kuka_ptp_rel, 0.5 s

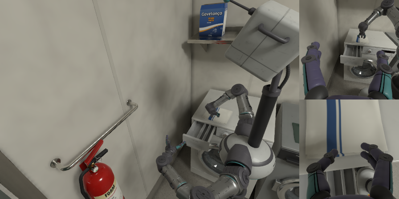R joints 151 53 2 119 -100 -77 -132, 253 -406 916, -9 -60 -79, -100 6 8, 35, tips 0 -23 96, 8 23 96, -8 23 96. L joints 143 66 37 104 18 -55 -8, 332 147 1125, 12 -99 -7, -99 -12 -3, 83, tips 0 50 96, 8 -49 97, -8 -49 97. Torso joints 299. Camera 38 680 1803, 53 -65 -54, -82 -56 -13

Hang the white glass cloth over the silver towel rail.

R: PTP_REL {A1 -8.87, A2 2.82, A3 0.15, A4 -6.22, A5 -5.51, A6 4.94, A7 0.66}
R: GRIP(36.2)
R: SET_thumb({thumb_x 0.0, thumb_y -0.3, thumb_z -0.3})
R: SET_middle({middle_x 0.0, middle_y 1.1, middle_z 0.2})
L: PTP_REL {A1 0.07, A2 0.02, A3 -0.01, A4 -0.03, A5 -0.02, A6 -0.05, A7 0.07}
